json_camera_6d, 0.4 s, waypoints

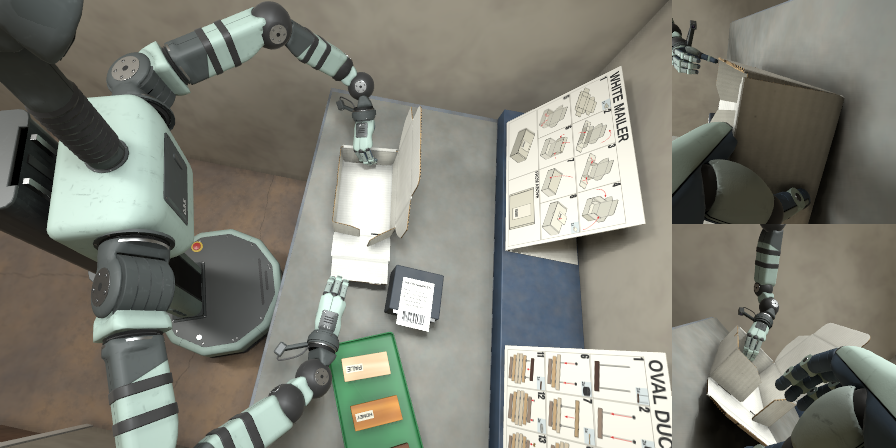R -10 159 843, 13 -25 96, 23 -93 -27, 52, tips 12 7 105, 17 71 105, 4 71 105, -11 72 102. L 95 -193 1065, 39 50 77, 29 -86 41, 3, tips 13 -33 103, 14 -50 104, 3 -48 105, -11 -47 102. Base. Camera 1744, 5 -38 -92
{"right": {"position": [-0.010, 0.159, 0.843], "rotation": [-0.964, -0.259, 0.059, 0.234, -0.933, -0.272], "gripper": 0.052, "thumb": [0.012, 0.007, 0.105], "index": [0.017, 0.071, 0.105], "middle": [0.004, 0.071, 0.105], "ring": [-0.011, 0.072, 0.102]}, "left": {"position": [0.095, -0.193, 1.065], "rotation": [-0.876, -0.062, 0.478, 0.287, -0.864, 0.413], "gripper": 0.003, "thumb": [0.013, -0.033, 0.103], "index": [0.014, -0.050, 0.104], "middle": [0.003, -0.048, 0.105], "ring": [-0.011, -0.047, 0.102]}, "base": [0.000, 0.000, 0.000]}

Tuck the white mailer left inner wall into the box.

{"right": {"position": [-0.010, 0.159, 0.843], "rotation": [-0.964, -0.259, 0.059, 0.235, -0.933, -0.272], "gripper": 0.052, "thumb": [0.012, 0.007, 0.105], "index": [0.017, 0.072, 0.105], "middle": [0.004, 0.071, 0.105], "ring": [-0.011, 0.073, 0.102]}, "left": {"position": [0.089, -0.192, 1.069], "rotation": [-0.886, -0.126, 0.446, 0.334, -0.841, 0.427], "gripper": 0.000, "thumb": [0.017, -0.061, 0.087], "index": [0.016, -0.033, 0.097], "middle": [0.004, -0.039, 0.100], "ring": [-0.010, -0.046, 0.101]}, "base": [0.000, 0.000, 0.000]}
